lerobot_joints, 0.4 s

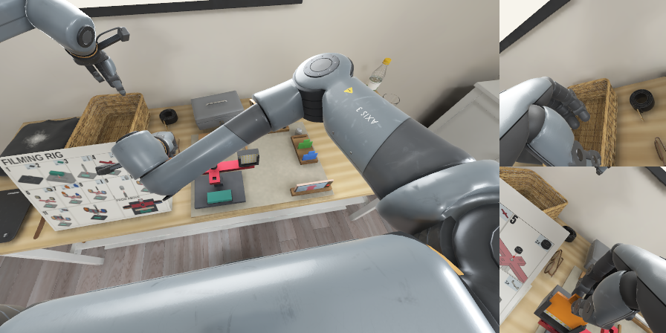R joints 87 16 -93 105 41 -84 114, 470 182 245, 8 3 -100, 100 4 8, 0, tips 17 40 123, 24 55 125, 6 54 124, -14 43 56. L joints 88 70 -83 77 -108 67 -119, 689 299 359, 0 0 -100, -87 -49 0, 40, tips 17 -18 123, 26 -75 124, 6 -75 125, -13 -40 67. Torso joints 729. Base. Head -10 58. Camera 117 -12 709, 52 -9 -85, -17 -98 0
{"right_j1.pos": 87.1, "right_j2.pos": 16.0, "right_j3.pos": -93.0, "right_j4.pos": 105.0, "right_j5.pos": 40.9, "right_j6.pos": -84.3, "right_j7.pos": 114.3, "right_grip.pos": 0, "right_thumb_x.pos": 17.1, "right_thumb_y.pos": 40.1, "right_thumb_z.pos": 123.2, "right_index_x.pos": 24.2, "right_index_y.pos": 55.0, "right_index_z.pos": 124.6, "right_middle_x.pos": 5.6, "right_middle_y.pos": 54.0, "right_middle_z.pos": 124.2, "right_ring_x.pos": -13.6, "right_ring_y.pos": 43.2, "right_ring_z.pos": 56.2, "left_j1.pos": 88.3, "left_j2.pos": 70.1, "left_j3.pos": -83.5, "left_j4.pos": 76.6, "left_j5.pos": -108.1, "left_j6.pos": 67.2, "left_j7.pos": -119.2, "left_grip.pos": 42, "left_thumb_x.pos": 16.7, "left_thumb_y.pos": -18.1, "left_thumb_z.pos": 123.4, "left_index_x.pos": 26.1, "left_index_y.pos": -74.7, "left_index_z.pos": 124.4, "left_middle_x.pos": 5.6, "left_middle_y.pos": -75.0, "left_middle_z.pos": 124.6, "left_ring_x.pos": -13.1, "left_ring_y.pos": -40.0, "left_ring_z.pos": 66.7, "t1.pos": 728.6, "forward.pos": 0.0, "left.pos": 0.0, "turn_left.pos": 0.0, "pan.pos": -10.0, "tilt.pos": 58.3}

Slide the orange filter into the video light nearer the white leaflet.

{"right_j1.pos": 87.5, "right_j2.pos": 15.6, "right_j3.pos": -94.6, "right_j4.pos": 104.6, "right_j5.pos": 40.9, "right_j6.pos": -83.1, "right_j7.pos": 115.5, "right_grip.pos": 0, "right_thumb_x.pos": 20.9, "right_thumb_y.pos": 63.4, "right_thumb_z.pos": 113.0, "right_index_x.pos": 23.2, "right_index_y.pos": 40.0, "right_index_z.pos": 118.6, "right_middle_x.pos": 5.6, "right_middle_y.pos": 43.0, "right_middle_z.pos": 119.2, "right_ring_x.pos": -13.5, "right_ring_y.pos": 43.3, "right_ring_z.pos": 56.2, "left_j1.pos": 88.9, "left_j2.pos": 70.3, "left_j3.pos": -83.2, "left_j4.pos": 76.4, "left_j5.pos": -107.7, "left_j6.pos": 67.8, "left_j7.pos": -119.9, "left_grip.pos": 42, "left_thumb_x.pos": 16.6, "left_thumb_y.pos": -18.2, "left_thumb_z.pos": 123.4, "left_index_x.pos": 26.2, "left_index_y.pos": -74.6, "left_index_z.pos": 124.4, "left_middle_x.pos": 5.6, "left_middle_y.pos": -75.5, "left_middle_z.pos": 124.6, "left_ring_x.pos": -13.3, "left_ring_y.pos": -40.8, "left_ring_z.pos": 66.4, "t1.pos": 720.3, "forward.pos": 0.0, "left.pos": 0.0, "turn_left.pos": 0.0, "pan.pos": -10.1, "tilt.pos": 58.1}
